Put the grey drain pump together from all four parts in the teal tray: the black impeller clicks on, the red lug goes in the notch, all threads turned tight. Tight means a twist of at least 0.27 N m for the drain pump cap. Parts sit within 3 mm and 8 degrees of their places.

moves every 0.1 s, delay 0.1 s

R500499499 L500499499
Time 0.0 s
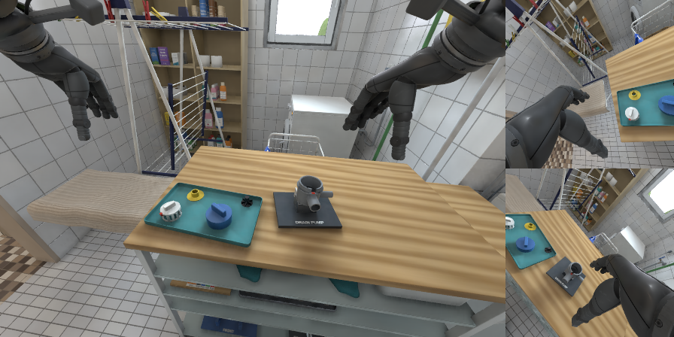C533 R553531327500600500479500598096t515488623i521606624m504606625r487607622l472604602e615503252 L425533340500600500520500402096t515512623i521394624m504394625r487393622l472396602e389527264 E488526

B502500495
B507499483
L500499499 B513498466
R500500501 B519496451
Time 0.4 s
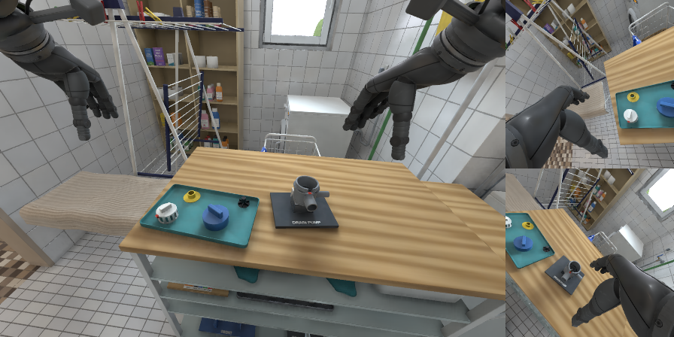C533 R553531327500600500479500598096t515488623i521606624m504606625r487607622l472604602e615503253 L425533341500600500520500402096t515512623i521394624m504394625r487393622l472396602e389527263 E488526

B524495438
B527495431
B528495429
B527495431
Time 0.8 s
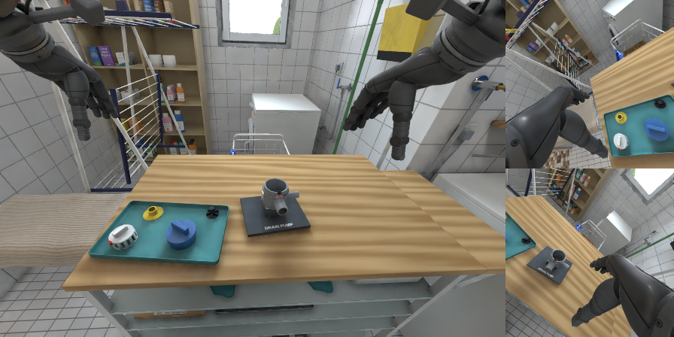C533 R553531327500600500479500598096t515488623i521606624m504606625r487607622l472604602e614503253 L425533340500600500520500402096t515512623i521394624m504394625r487393622l472396602e388527259 E488526

B524495438
B520496449
B514497463
B507499480
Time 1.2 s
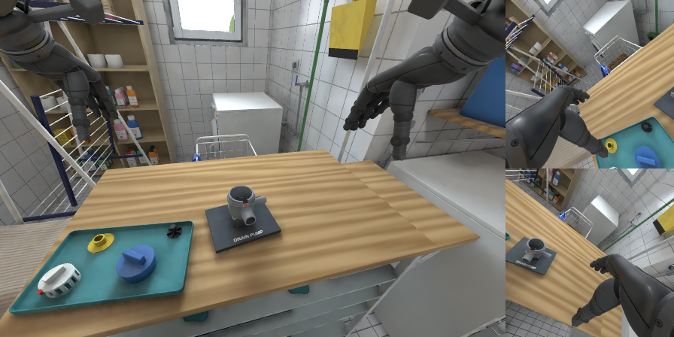C533 R553531326500600500479500598096t515488623i521606624m504606625r487607622l472604602e614503252 L425533340500600500520500402096t515512623i521394624m504394625r487393622l472396602e388527261 E488526

hold
hold
hold
hold
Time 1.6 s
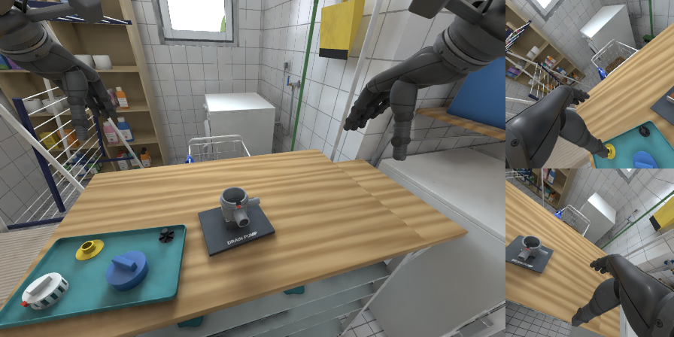C533 R553531326500600500479500598096t515488623i521606624m504606625r487607622l472604602e615503252 L425533340500600500520500402096t515512623i521394624m504394625r487393622l472396602e389527264 E488526

hold
hold
hold
hold
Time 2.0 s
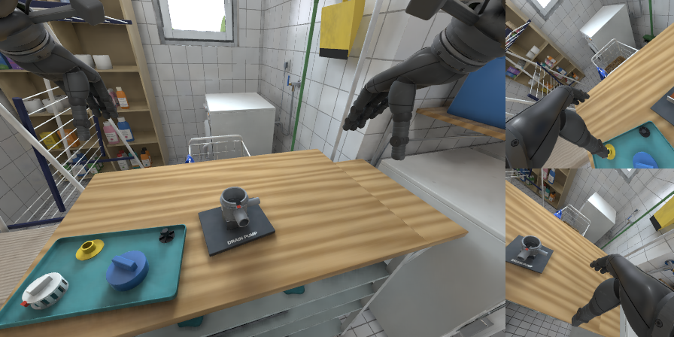C533 R553531327500600500479500598096t515488623i521606624m504606625r487607622l472604602e615503252 L425533340500600500520500402096t515512623i521394624m504394625r487393622l472396602e389527263 E488526

E503501
E521508
E551519
E581530
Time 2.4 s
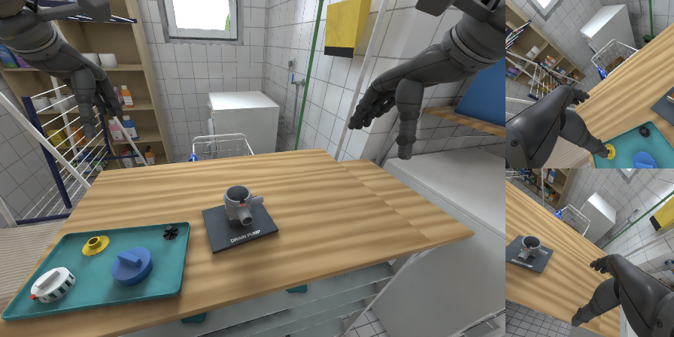C534 R556531325500600500483500599096t515488623i521606624m504606625r487607622l472604602e616502247 L429533343500600500517500401096t515512623i521394624m504394625r487393622l472396602e391527268 E490527

E598536
E593534
E568525
hold
